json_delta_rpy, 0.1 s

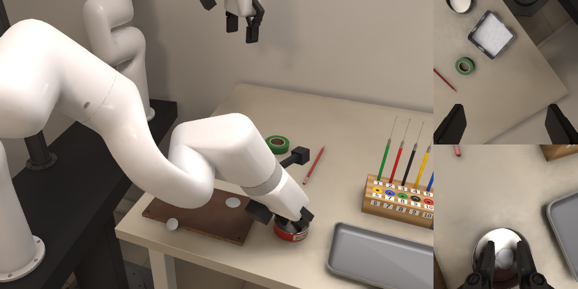R 638 -213 38, 38 35 -86, 85 -51 17, 26. L 463 164 270, 0 -1 -100, -66 75 -1, 89. Camera 635 -772 566, -21 81 -55, 97 24 -1

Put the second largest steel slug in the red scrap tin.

{"right": {"position": {"x": -6.5, "y": -1.9, "z": 10.1}, "rotation": {"roll": -0.9, "pitch": 0.6, "yaw": 0.5}, "grip": 0.42}}
